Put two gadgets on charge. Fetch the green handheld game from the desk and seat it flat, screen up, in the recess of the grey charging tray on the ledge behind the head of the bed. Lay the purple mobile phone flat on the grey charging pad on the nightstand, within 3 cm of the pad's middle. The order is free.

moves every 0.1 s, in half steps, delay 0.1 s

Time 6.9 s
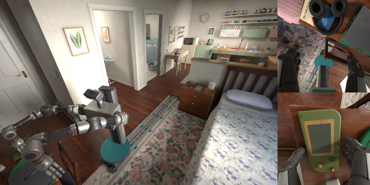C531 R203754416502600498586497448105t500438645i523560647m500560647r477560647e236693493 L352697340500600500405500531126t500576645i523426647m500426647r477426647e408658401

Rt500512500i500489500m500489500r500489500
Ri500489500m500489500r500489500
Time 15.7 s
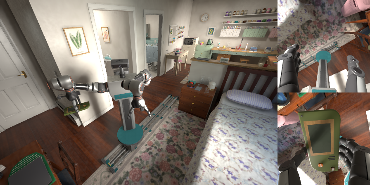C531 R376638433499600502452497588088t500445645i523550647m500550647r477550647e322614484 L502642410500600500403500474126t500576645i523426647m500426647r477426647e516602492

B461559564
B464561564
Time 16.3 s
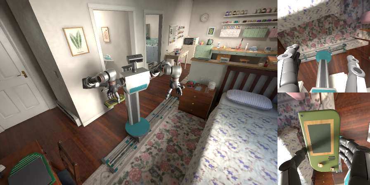C531 R449637455498600502429497570088t500445645i523550647m500550647r477550647e383614488 L577642471500600500415500447126t500576645i523426647m500426647r477426647e566602553

R496498501 B484555554
B487552552
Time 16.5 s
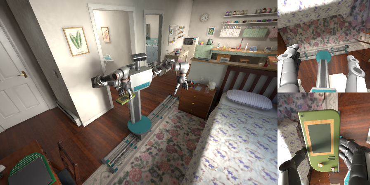C531 R472637465498600502423498563088t500445645i523550647m500550647r477550647e403614491 L598642492500600500420500439126t500576645i523426647m500426647r477426647e579602573

B490549549
B492545546
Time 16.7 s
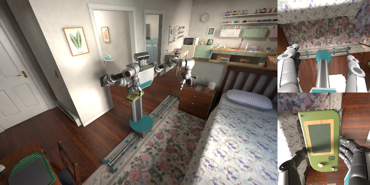C531 R492637474498600502418498557088t500445645i523550647m500550647r477550647e421614495 L615642511500600500426500433126t500576645i523426647m500426647r477426647e590602590

B494541542
B497536538
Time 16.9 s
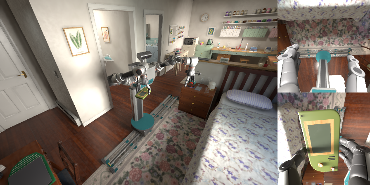C531 R510637482498600502414497551088t500445645i523550647m500550647r477550647e437614498 L630642528500600500431500428126t500576645i523426647m500426647r477426647e599602606

B498532533
B499527529
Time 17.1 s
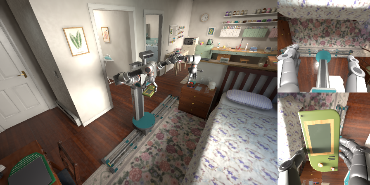C531 R525637490498600501411498545088t500445645i523550647m500550647r477550647e451614501 L642642543500600500435500424126t500576645i523426647m500426647r477426647e606602618

B500523524
B500518519
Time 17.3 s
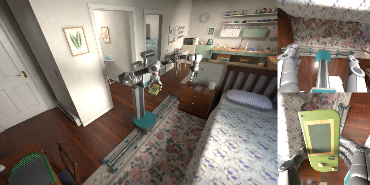C531 R536637496498600501409497541088t500445645i523550647m500550647r477550647e462614504 L650642554500600500439500421126t500576645i523426647m500426647r477426647e611602628

B501513514
B501508510
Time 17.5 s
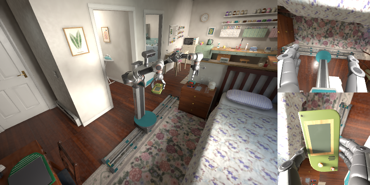C531 R545637501498600501407498538088t500445645i523550647m500550647r477550647e471614506 L657642564500600500442500419126t500576645i523426647m500426647r477426647e615602636

B500504505
B500503503
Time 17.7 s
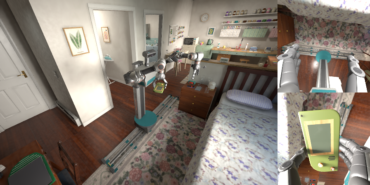C531 R548637502498600501407498536088t500445645i523550647m500550647r477550647e473614507 L659642567500600500443500418126t500576645i523426647m500426647r477426647e616602638

B500505505
B501510510
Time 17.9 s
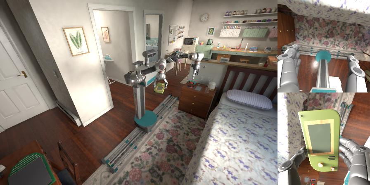C531 R548638502498600501407498536088t500445645i523550647m500550647r477550647e475614507 L659642567500600500443500418126t500576645i523426647m500426647r477426647e617602640

B501515516
B501520522
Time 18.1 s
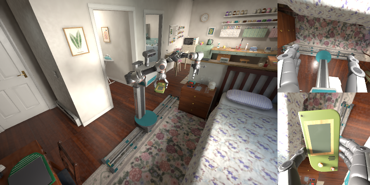C531 R550638504498600501406498535088t500445645i523550647m500550647r477550647e477614508 L661641570500600500444501417126t500576645i523426647m500426647r477426647e618602641

B503525526
B504530530
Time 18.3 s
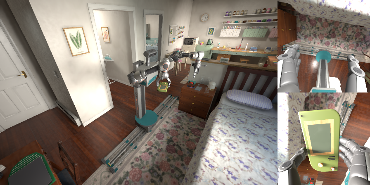C531 R558638509498600501405498532088t500445645i523550647m500550647r477550647e484614510 L667642578500600500447500415126t500576645i523426647m500426647r477426647e621602648

B504534535
B506538540
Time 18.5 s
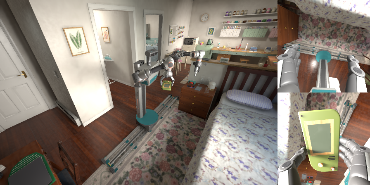C531 R570637516498600501404498527088t500445645i523550647m500550647r477550647e496614514 L674642591500600500451500413126t500576645i523426647m500426647r477426647e625602658

B508543543
B510547547
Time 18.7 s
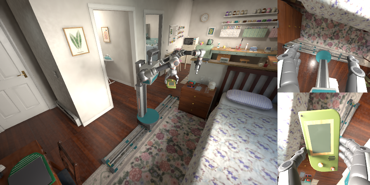C531 R588637529498600501402498520088t500445645i523550647m500550647r477550647e518614523 L686642611500600500458500409126t500576645i523426647m500426647r477426647e634602679

B514550550
B517554553
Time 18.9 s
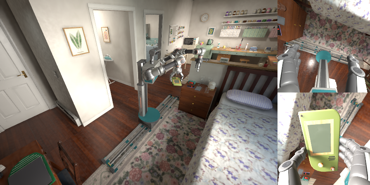C531 R601637539498600501401498514088t500445645i523550647m500550647r477550647e528614527 L695642627500600500463500407126t500576645i523426647m500426647r477426647e637602688

B519557556
B523559559
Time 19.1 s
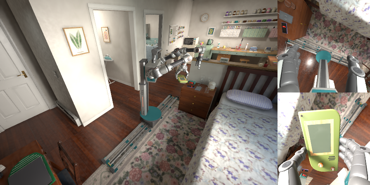C531 R620637555498600501400498506088t500445645i523550647m500550647r477550647e548614537 L706642650500600500471500404126t500576645i523426647m500426647r477426647e644602706

B527560560
B531561561
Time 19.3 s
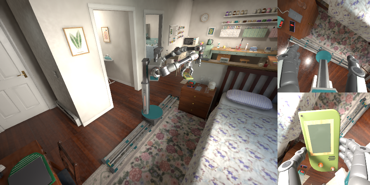C531 R646637579498600500400498494088t500445645i523550647m500550647r477550647e583614556 L721642684500600500482500402126t500576645i523426647m500426647r477426647e654602737

B535560563
B538560564
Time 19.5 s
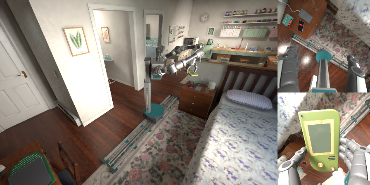C531 R667637601498600500401498485088t500445645i523550647m500550647r477550647e607614572 L732642713500600500492500400126t500576645i523426647m500426647r477426647e660602759

B541558564
B544556564
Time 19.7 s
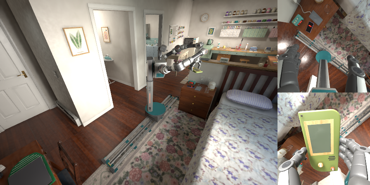C531 R683638619497600500403497477088t500445645i523550647m500550647r477550647e620614581 L739642735500600500499500400126t500576645i523426647m500426647r477426647e663602770

B545553563
B548549562
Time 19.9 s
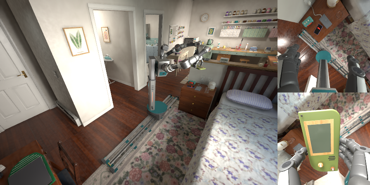C531 R703637644497600500405497468088t500445645i523550647m500550647r477550647e644614599 L747642765500600500509500400126t500576645i523426647m500426647r477426647e668602792

B549546561
B548542559
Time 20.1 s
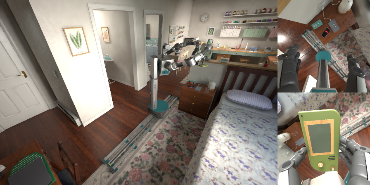C531 R721637669498600499409497459088t500445645i523550647m500550647r477550647e667614618 L753642793500600500519500402126t500576645i523426647m500426647r477426647e672602813

B548537557
B547533555
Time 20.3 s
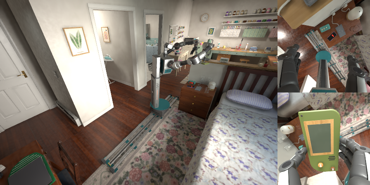C531 R738638693497600499413497450088t500445645i523550647m500550647r477550647e688614638 L758642820500600500528500404126t500576645i523426647m500426647r477426647e675602832

B546529551
B543525548
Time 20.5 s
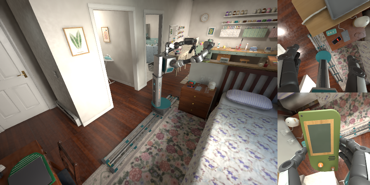C531 R754637721498600499419497441088t500445645i523550647m500550647r477550647e714614665 L760642849500600500538500408126t500576645i523426647m500426647r477426647e677602856

B539521545
B536517541
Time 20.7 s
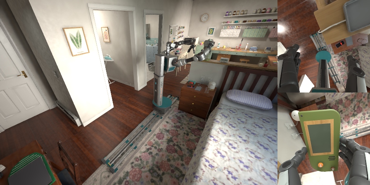C531 R762637736498600499423497437088t500445645i523550647m500550647r477550647e722614673 L761642864500600500543500410126t500576645i523426647m500426647r477426647e677602862

B533514537
B529512532
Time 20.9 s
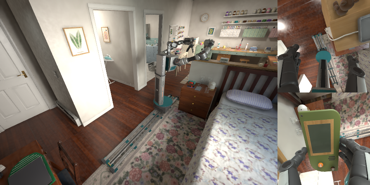C531 R771637753498600498427497432088t500445645i523550647m500550647r477550647e734614688 L761642881500600500549500413126t500576645i523426647m500426647r477426647e677602873

B525510528
B520507523
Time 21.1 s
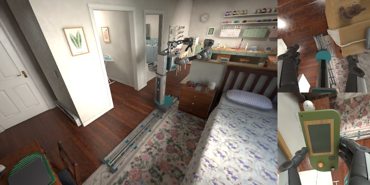C531 R777637766498600498430497428088t500445645i523550647m500550647r477550647e744614699 L760642894500600500554500416126t500576645i523426647m500426647r477426647e677602882

B516505518
B512503513
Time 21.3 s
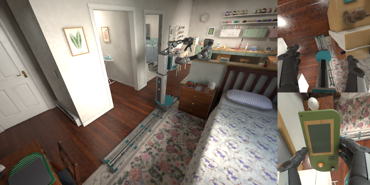C531 R781637776498600498433497426088t500445645i523550647m500550647r477550647e750614708 L760642903500600500557500418126t500576645i523426647m500426647r477426647e677602888

B507502508
hold
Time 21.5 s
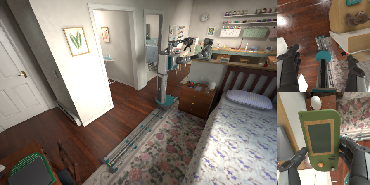C531 R783637782498600498435497424088t500445645i523550647m500550647r477550647e755614714 L759642909500600500559500419126t500576645i523426647m500426647r477426647e677602892

hold
hold
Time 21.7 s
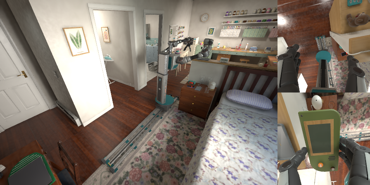C531 R783638783498600498435497424088t500445645i523550647m500550647r477550647e755614714 L759642909500600500559500419126t500576645i523426647m500426647r477426647e677602892

hold
hold
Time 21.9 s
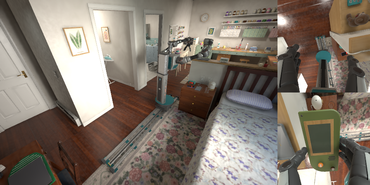C531 R783637782498600499435498424088t500445645i523550647m500550647r477550647e755614714 L758641909500600500559500419126t500576645i523426647m500426647r477426647e677602892

hold
hold
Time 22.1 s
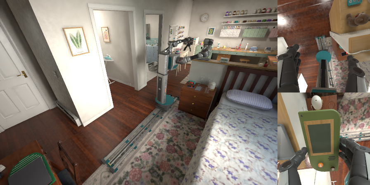C531 R783637782498600499435498424088t500445645i523550647m500550647r477550647e755614714 L759642909500600500559500419126t500576645i523426647m500426647r477426647e677602892

hold
hold
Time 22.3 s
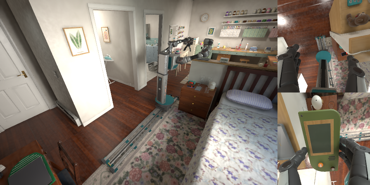C531 R783637783498600498435498424088t500445645i523550647m500550647r477550647e755614714 L759642909500600500559500419126t500576645i523426647m500426647r477426647e677602892

hold
R510506515
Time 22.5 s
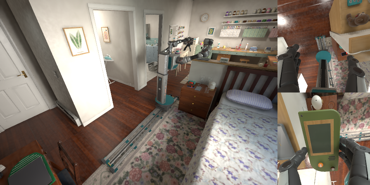C531 R783637783498600499435498424088t500445645i523550647m500550647r477550647e755614714 L759642909500600500559500419126t500576645i523426647m500426647r477426647e677602892

R524514534
R540526557500498500500
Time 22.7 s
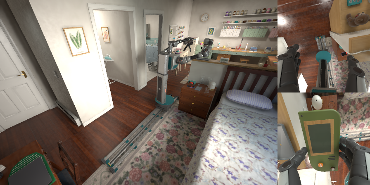C531 R784638784498600499435498424088t500445645i523550647m500550647r477550647e755614715 L759642909500600500559500419126t500576645i523426647m500426647r477426647e677602892

R554536576
R560540586500498500500
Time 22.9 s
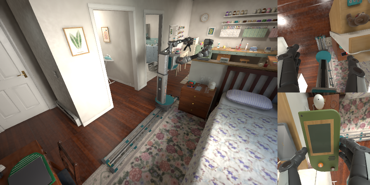C531 R788641790498600499436498423088t500445645i523550647m500550647r477550647e758613720 L758642909500600500559500419126t500576645i523426647m500426647r477426647e677602892

R563542589499496498500e526492589
R562540587e523496590
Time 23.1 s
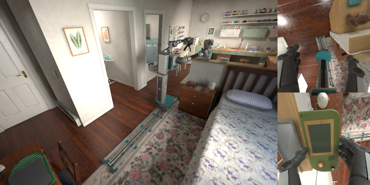C531 R795645799497600498436497423088t500445645i523550647m500550647r477550647e761613730 L759642909500600500559500419126t500576645i523426647m500426647r477426647e677602892

R556536581501498497500e521506586
R542528563e514508568
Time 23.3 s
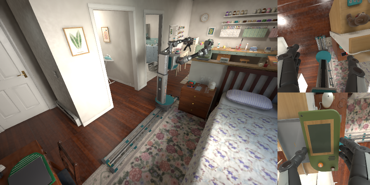C531 R802650809498600497437497422088t500445645i523550647m500550647r477550647e764612740 L759642909500600500559500419126t500576645i523426647m500426647r477426647e677602892

R529518540
R514506518
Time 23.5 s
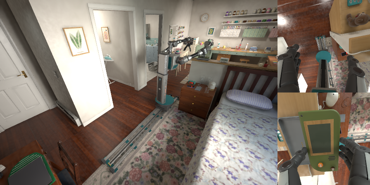C531 R807654817498600498438497422088t500445645i523550647m500550647r477550647e765613749 L759642909500600500559500419126t500576645i523426647m500426647r477426647e677602892

R504500505502498499500
hold
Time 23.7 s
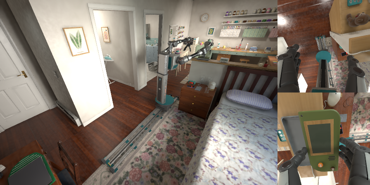C531 R809655819498600498438497422088t500445645i523550647m500550647r477550647e766614752 L759642909500600500559500419126t500576645i523426647m500426647r477426647e677602892

hold
R508502514
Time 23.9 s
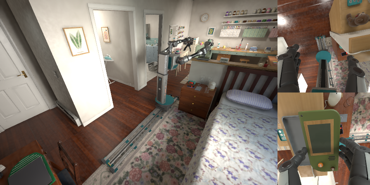C531 R809655819498600498439497421088t500445645i523550647m500550647r477550647e766614752 L759642909500600500559500419126t500576645i523426647m500426647r477426647e677602892

R517508532499502498500
R528514554
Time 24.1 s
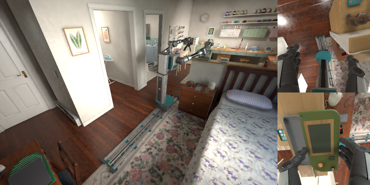C531 R809655820498600498438498421088t500445645i523550647m500550647r477550647e766614753 L759642909500600500559500419126t500576645i523426647m500426647r477426647e677602892

R535520566
R528530554
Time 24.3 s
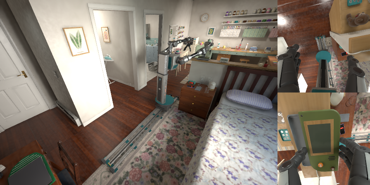C531 R812657826499600498438498422088t500445645i523550647m500550647r477550647e767615760 L759642909500600500559500419126t500576645i523426647m500426647r477426647e677602892

R517538532
R507532512
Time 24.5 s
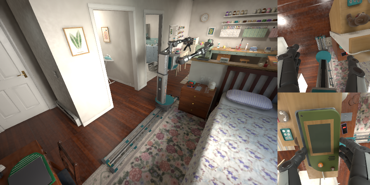C531 R816660833498600498438497422088t500445645i523550647m500550647r477550647e767618769 L759642909500600500559500419126t500576645i523426647m500426647r477426647e677602892

R502520499
R499508496
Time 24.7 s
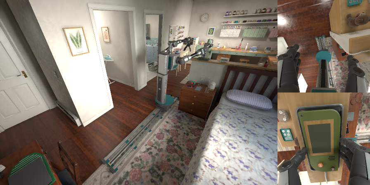C531 R817665835499600498438497422088t500445645i523550647m500550647r477550647e768620770 L759642909500600500559500419126t500576645i523426647m500426647r477426647e677602892

hold
hold
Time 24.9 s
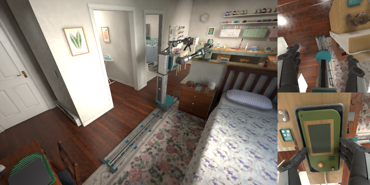C531 R817666834499600498438498422088t500445645i523550647m500550647r477550647e768620770 L759642909500600500559500419126t500576645i523426647m500426647r477426647e677602892

hold
R500500500t500509500i500495500m500496500r500496500
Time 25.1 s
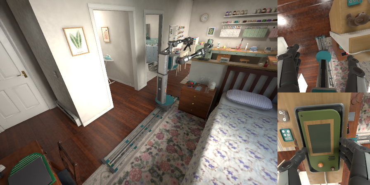C531 R817666834499600498438498422088t500445645i523550647m500550647r477550647e768620769 L758642909500600500559500419126t500576645i523426647m500426647r477426647e677602892

Rt500503500i500498500m500499500r500499500
R498498501t500499500i500501500m500501500r500501500
